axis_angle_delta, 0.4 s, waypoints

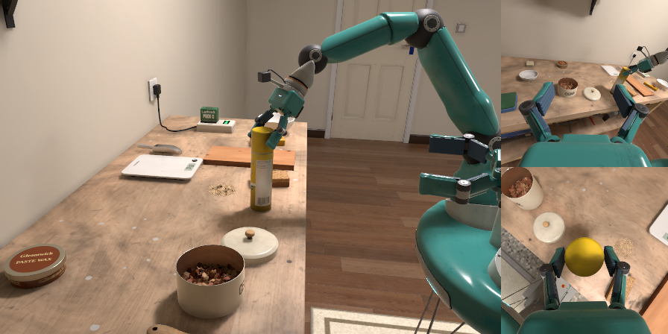R 618 -89 1071, 47 41 -78, 65 -76 0, 65. L 362 316 1187, 94 -34 -7, -32 -93 18, 96. Camera 528 835 1377, 12 -92 -38, -99 -13 2

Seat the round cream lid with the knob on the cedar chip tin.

right position: 0.0 0.0 0.3; rotation: -0.93 0.36 0.05 0.2; gripper: 7.8
left position: 0.0 0.0 0.0
